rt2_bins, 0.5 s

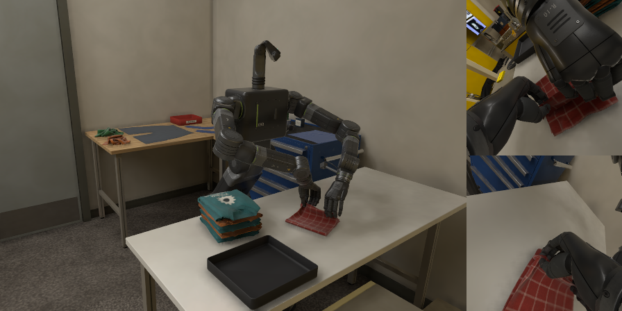R 391 -47 846, 1 -4 -100, -26 96 -4, 0, tips 16 47 121, 21 60 125, 4 58 124, -12 55 121, -28 57 110. L 506 -19 845, 1 -3 -100, -27 96 -3, 0, tips 17 -44 122, 20 -59 126, 4 -58 125, -13 -54 122, -28 -56 109. Base. Camera 1322 -1121 1482, -77 57 -29, 59 81 2

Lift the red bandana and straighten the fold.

0 127 132 127 128 128 128 198 126 104 134 129 142 132 128 137 130 128 137 128 128 138 128 126 134 126 127 129 127 200 128 141 130 128 119 129 128 121 129 128 121 128 128 121 128 128 128 128
